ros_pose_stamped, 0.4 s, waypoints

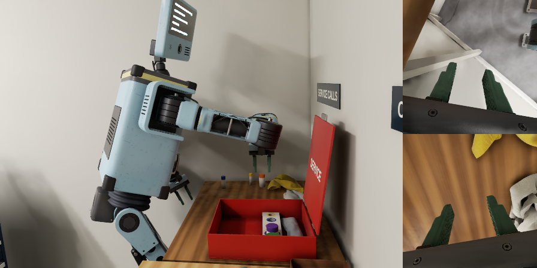R 491 -82 885, 0 0 -100, 85 -52 0, 49. L 202 181 707, 36 -21 -91, -91 13 -39, 39. Base. Camera -239 -1288 1285, 34 93 -16, 93 -36 -6
right_pose: {position: {x: 0.4914, y: -0.0825, z: 0.8851}, orientation: {x: -0.872, y: -0.490, z: -0.003, w: 0.001}}
right_gripper: {position: 0.0494}
left_pose: {position: {x: 0.2020, y: 0.1815, z: 0.7069}, orientation: {x: -0.628, y: 0.749, z: -0.202, w: 0.073}}
left_gripper: {position: 0.0393}
base: {forward: 0.0000, left: 0.0000, turn_left: 0.000}

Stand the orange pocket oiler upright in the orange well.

right_pose: {position: {x: 0.5498, y: 0.0124, z: 0.8671}, orientation: {x: -0.872, y: -0.490, z: -0.005, w: 0.001}}
left_pose: {position: {x: 0.2021, y: 0.1818, z: 0.7071}, orientation: {x: -0.627, y: 0.749, z: -0.203, w: 0.073}}
base: {forward: -0.0002, left: -0.0001, turn_left: 0.000}
